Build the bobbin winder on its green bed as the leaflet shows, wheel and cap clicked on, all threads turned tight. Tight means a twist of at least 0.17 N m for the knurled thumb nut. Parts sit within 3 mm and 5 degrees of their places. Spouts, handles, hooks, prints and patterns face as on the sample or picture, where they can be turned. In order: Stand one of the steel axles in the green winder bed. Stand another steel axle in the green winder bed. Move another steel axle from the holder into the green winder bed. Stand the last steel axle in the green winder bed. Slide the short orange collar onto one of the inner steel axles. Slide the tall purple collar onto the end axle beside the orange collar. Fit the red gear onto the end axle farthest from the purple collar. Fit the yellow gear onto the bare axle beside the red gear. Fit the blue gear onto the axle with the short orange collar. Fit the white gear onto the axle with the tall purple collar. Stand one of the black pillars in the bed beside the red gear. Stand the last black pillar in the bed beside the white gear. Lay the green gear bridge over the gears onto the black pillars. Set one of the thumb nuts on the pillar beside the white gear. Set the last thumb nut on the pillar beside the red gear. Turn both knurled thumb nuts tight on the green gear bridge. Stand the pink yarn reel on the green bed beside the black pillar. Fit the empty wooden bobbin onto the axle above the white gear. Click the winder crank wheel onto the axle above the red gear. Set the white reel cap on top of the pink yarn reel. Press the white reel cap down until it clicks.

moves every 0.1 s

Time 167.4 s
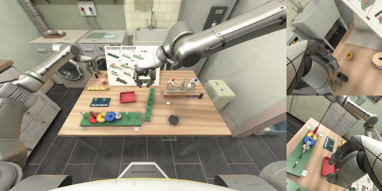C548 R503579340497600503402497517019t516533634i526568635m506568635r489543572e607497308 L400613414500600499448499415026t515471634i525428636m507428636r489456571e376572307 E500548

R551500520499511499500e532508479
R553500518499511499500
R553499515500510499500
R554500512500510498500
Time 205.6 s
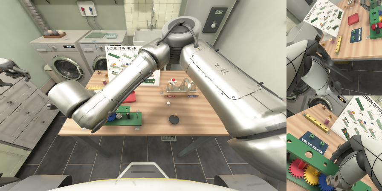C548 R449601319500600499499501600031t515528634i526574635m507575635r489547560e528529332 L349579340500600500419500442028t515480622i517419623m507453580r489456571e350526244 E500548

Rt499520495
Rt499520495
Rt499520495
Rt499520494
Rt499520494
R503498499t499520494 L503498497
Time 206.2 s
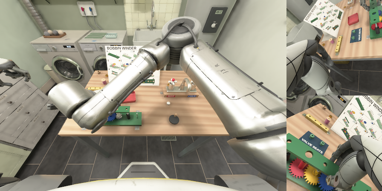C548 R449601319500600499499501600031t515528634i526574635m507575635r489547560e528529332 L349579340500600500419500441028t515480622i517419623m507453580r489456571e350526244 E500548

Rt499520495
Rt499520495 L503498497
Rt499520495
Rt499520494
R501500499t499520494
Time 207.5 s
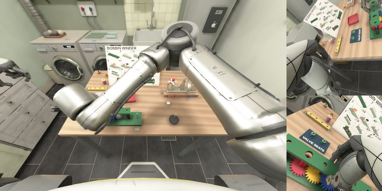C548 R449605319499600498499502600031t515528634i526575636m507575635r489547560e528532332 L349579339500600500419500442028t515480622i517419623m507453580r489456571e350525244 E500548

Rt498520495
Rt498520495
Rt498520494
Rt498520494
R501499499t498520494
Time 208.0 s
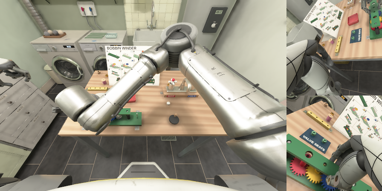C548 R449606319499600498499502600031t515528634i526575636m507575635r489547560e528532332 L349579339500600500419500442028t515480622i517419623m507453580r489456571e350525244 E500548

R501501499t498520494
R501505499501500501500t498520494 L501499498
R501509499t498520495
R501511499t498520495
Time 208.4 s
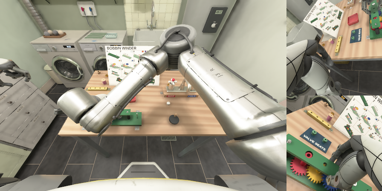C548 R449609319498600498499502600031t515528634i526575636m507575635r489547560e527534333 L349579339500600500419500442028t515480622i517419623m507453580r489456571e350525244 E500548

R501510499t498520495
R501507499t498520494
Rt498520494
Rt498520494
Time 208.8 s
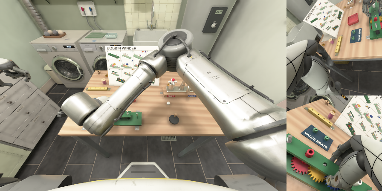C548 R449612319498600498499502600031t515528634i526574636m507575635r489547560e527537333 L349579339500600500419500442028t515480622i517419623m507453580r489456571e350525244 E500548

Rt498520494
Rt498520494
R502499499t498513497i499493498m500494498
R501499499500501500500t500503500i500498500m500498500
R501499499t500499500i500501500m500501500
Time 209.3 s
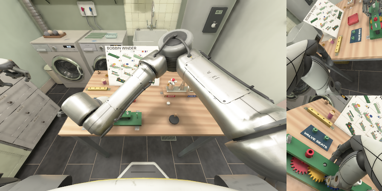C548 R449612319498600498499502600033t514526635i526575636m507575635r489547560e527537333 L349579339500600500419500442028t515480622i517419623m507453580r489456571e350525244 E500548

hold
R502497499i500501500m500501500
R503490500t500500499i500501500m500501500
R506481504t500497500i500504500m500504500
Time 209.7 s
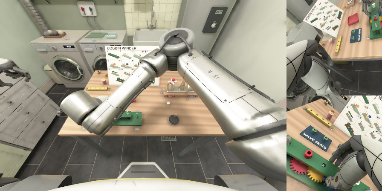C548 R450610319499600498499502600035t514525634i526576636m507577635r489547560e528536333 L349579339500600500419500442028t515480622i517419623m507453580r489456571e350525244 E500548

R514474513t499494500i500505500m500506500r500498504
R523474523t499495500m500504500r500497507e532481506
R531480532t500498500m500501500r500497507e543485508
R536487538r500499506e547491507
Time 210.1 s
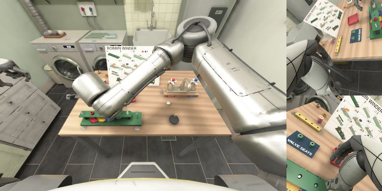C548 R460601330498600498499502600045t514520634i526581636m507581635r489544567e540529335 L349579340500600500419500442028t515480622i517419623m507453580r489456571e350525244 E500548

R539494540500499500500r500500504e550497506
R539498540500497500500r500500503e551502504
R537499538500492500500i499499500e552503501
R534499535501484500500e555503498
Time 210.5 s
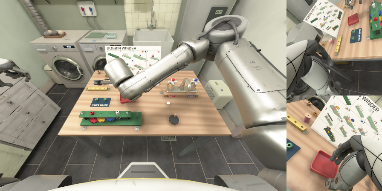C548 R475600347498600498491502600044t514521634i526581636m507581635r489544571e562529337 L349579339500600500419500441028t515480622i517419623m507453580r489456571e350525244 E500548

R532499531501474500500e558504494
R531500529501468500500e560504490
R531499527501465500500
R532499526500464501500
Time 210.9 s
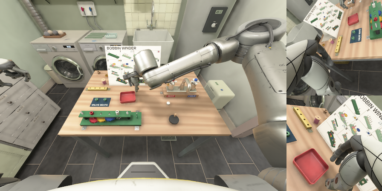C548 R487600359500600498448502585044t514521634i525580636m507581635r489544571e586529333 L349579339500600500419500441028t515480622i517419623m507453580r489456571e350525244 E500548

R533499524500464501500
R533500523500465501500
R532499521500467501500
R532498520501469501500
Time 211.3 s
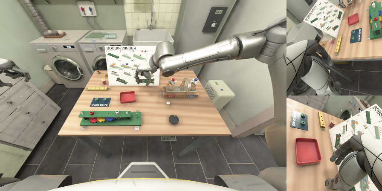C548 R500600369500600498413501550044t514521634i525580636m507581635r489544571e601526326 L349579339500600500419500441028t515480622i517419623m507453580r489456571e350525244 E500548

R531498518501470500500
R530498516501471500500e510516499
R532499515501469500500
R537500515500466500500
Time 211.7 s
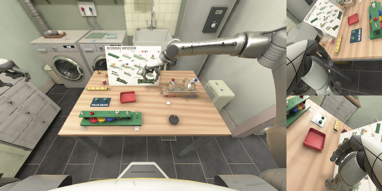C548 R513600377500600500400500509043t514521634i525580636m507581635r489544571e606529324 L349579339500600500419500442028t515480622i517419623m507453580r489456571e350525244 E500548

R537500515500464500500
R537499514499464500500
R540501515499470500500
R545502518499482499500e491512506
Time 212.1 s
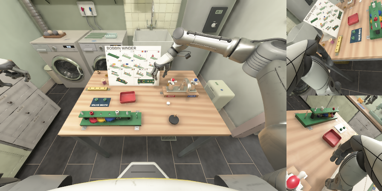C548 R529600384498600500406498465043t514521634i525580636m507581635r489544571e605541327 L349579339500600500419500441028t515480622i517419623m507453580r489456571e350525244 E500548

R548509519500492499500e496508504
R547517519
R540529516
R528538511
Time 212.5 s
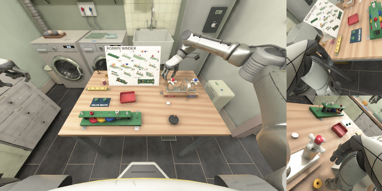C548 R546609392498600500408498462043t514521634i525580636m507581635r489544571e605546327 L349579339500600500419500442028t515480622i517419623m507453580r489456571e349525244 E500548

R517539506
R508530502
R503518500e494508503
Le499504502
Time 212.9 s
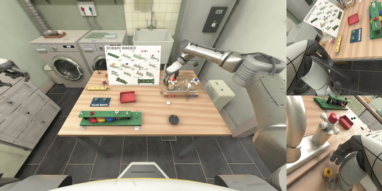C548 R549620393499600500408499462043t514521634i525580636m507581635r489544571e604552328 L348578339500600500419500441028t515480622i517419623m507453580r489456571e350524244 E500548

hold
hold
hold
hold
R501501498t500502500i500497500m500498500
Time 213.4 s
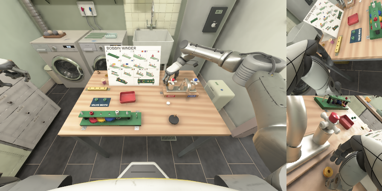C548 R549620393499600500408500462043t514521634i525580636m507581635r489544571e603552328 L349579339500600500419500442028t515480622i517419623m507453580r489456571e350525244 E500548

R501504498t500501500i500499500m500499500
R501508499t500507499i500496499m500497499
R501511499t500501500i500498500m500499500
R501509499t500501500
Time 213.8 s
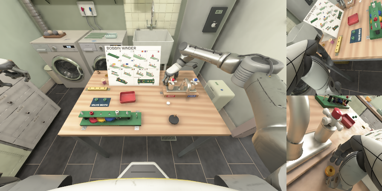C548 R549624393499600500408499462036t514525634i525577635m507578635r489544571e603554328 L349579339500600500419500442028t515480622i517419623m507453580r489456571e350524244 E500548

R501506499t500507498i500496499m500496499r500500499
Rt500501500i501500500m500499500r500500501
Rt500503500i500498500m500499500
Rt500507499i500496499m500497499r500500498
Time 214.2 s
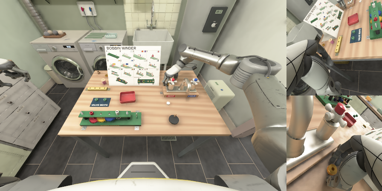C548 R549625393499600500408499462033t515527634i526575635m507577635r489544571e603555328 L349579339500600500419500442028t515480622i517419623m507453580r489456571e350524244 E500548

Rt500498500i500501500m500500501r500499500
Rt500498501i500499501m500500501r500500501
Rt500499501i500498501m500497501
Ri500495500m500495500
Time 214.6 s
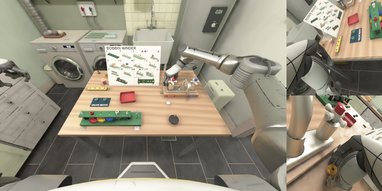C548 R549625393500600500408500462031t515527634i525573636m507575636r489543572e603555328 L349579339500600500419500442028t515480622i517419623m507453580r489456571e350524244 E500548

Rt501504500i500493499m500494499
Rt501504500i500494500m500495500
Rt501504500i500495500m500495500
Rt500499500i500501500m500496500
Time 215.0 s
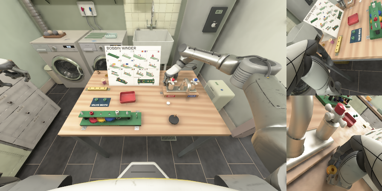C548 R549625393500600500408500462021t515530634i526567636m507568635r489544572e603555328 L349579339500600500419500442028t515480622i517419623m507453580r489456571e350525244 E500548

Rm500495500
Rt500504499i500496499m500499499r500500499
Rt501510498i499493499m500498499r500500497
R501498499t501510498i499494499
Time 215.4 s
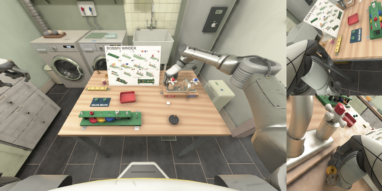C548 R549625393500600500408500462020t515530634i526566636m507567635r489544571e603555328 L349579339500600500419500442028t515480622i517419623m507453580r489456571e350525244 E500548

R501491499t501507498i499496499r500500497
R500481498t501508499r500500497
R499467498t501509498i499495498m499497498r500500497
R497456497t501509498r500500497
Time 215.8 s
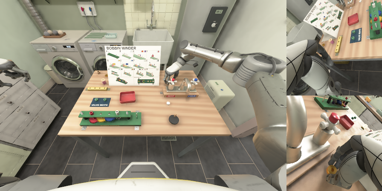C548 R549618393500600500408500462019t515531634i526567636m507567635r489544567e604552327 L349579339500600500419500442028t515480622i517419623m507453580r489456571e350524244 E500548

R489451495500499500500t501509498r500500497e497476502
R478452492t501510497i499494498m500497499r500501497e493474504
R466461488499498500500t501511497i499493498m500496499r500501497e488479505
R457473485499498500500t501512497r500501497e485486506
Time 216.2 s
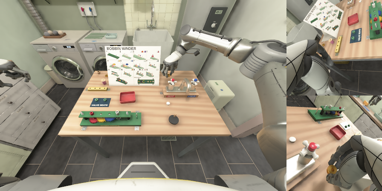C548 R540600390500600500408500460019t515532634i526567635m506567635r489545563e603542328 L348579339500600500419500442028t515480622i517419623m507453580r489456571e350525244 E500548

R451486483500498500500t501511497r500501498e482494509
R449493483500498501500t501511497e480496509
R448498481500497501500t500511497i499492498r500502499e477498510
R449499480500497501500t500511497e476499510
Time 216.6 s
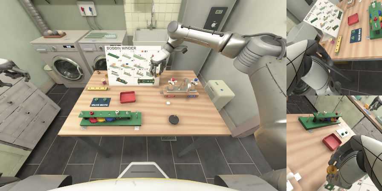C548 R519596383500600500410500457019t515532634i526567636m506567635r489546561e596538331 L349579339500600500419500442028t515480622i517419623m507453580r489456571e350525244 E500548

R450499476t500511497e478499509
R452499472500498501500t500511497
R458500465500497501500t500511497
R463500460t500511497
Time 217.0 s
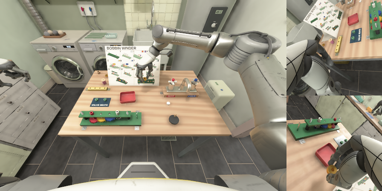C548 R499596372500600500411500454018t515532634i526566636m506567635r489547560e589538333 L349579339500600500419500442028t515480622i517419623m507453580r489456571e350524244 E500548

R470501454500498501500t500511497e495494501
R476501450500498501500t500511497e499491499
R481502447500497501500t500511497e502492498
R484502446t500511497e500493499
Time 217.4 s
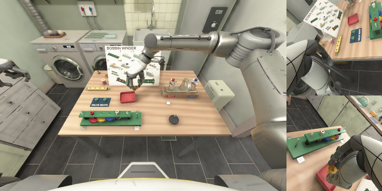C548 R488597352500600500413500451018t515532634i526566636m506567635r489547560e588534333 L349579339500600500419500442028t515480622i517419623m507453580r489456571e350524244 E500548

R486502445500498501500t500511497e499492499
R487502446t500511497e495492500
R488503448499499501500t500511497e494490500
R489505452t500511497
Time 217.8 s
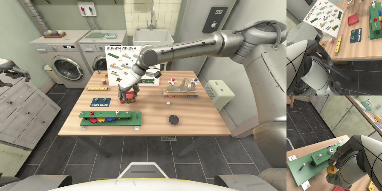C548 R482599330499600500414500449018t515532634i526566636m506567635r489547560e587529333 L349579339500600500419500442028t515480622i517419623m507453580r489456571e350525244 E500548

R491506464t500511497
R494507476t500511497
R498505488t500511497
Rt500511497
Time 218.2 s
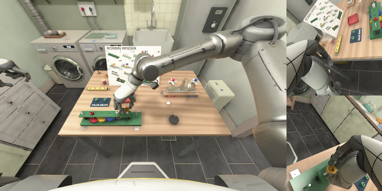C548 R479601319499600500414499449018t515532634i526566636m506567635r489547560e584527333 L349579339500600500419500442028t515480622i517419623m507453580r489456571e350525244 E500548

Rt500511497
Rt500511497
Rt500511497
R500501499499500499500t500511497
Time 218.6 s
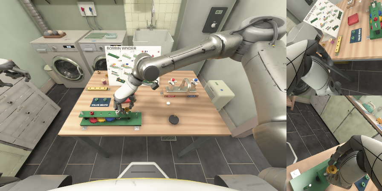C548 R479601319499600499414499449018t515532634i526566636m506567635r489547560e584528333 L349579339500600500419500442028t515480622i517419623m507453580r489456571e350525244 E500548

R499503499498500499500t500511497i498492497
R499504499498500499500t500511497
R500504499t500511498
R501504499t500511497
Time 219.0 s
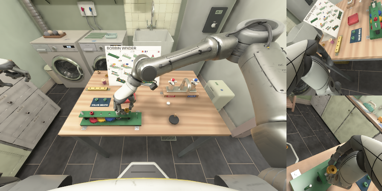C548 R479603319501600497414499449019t515531634i526566635m506566635r489547560e583529334 L349579339500600500419500442028t515480622i517419623m507453580r489456571e350525244 E500548

R501503498t500511497
R501502498t500512497
Rt499512497
Rt499512497
Rt499512497m501497499
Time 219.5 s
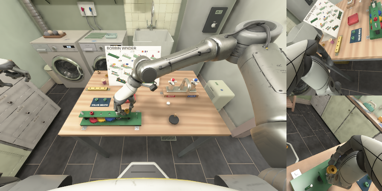C548 R479604319500600497414499449018t515531634i526566635m506566635r489547560e583530334 L349579339500600500419500442028t515480622i517419623m507453580r489456571e350525244 E500548

R501499499501500500500t499512497
R501500499502498500500t499512497
R501502498503495500500t499512497
R501505498502491501500t499512497
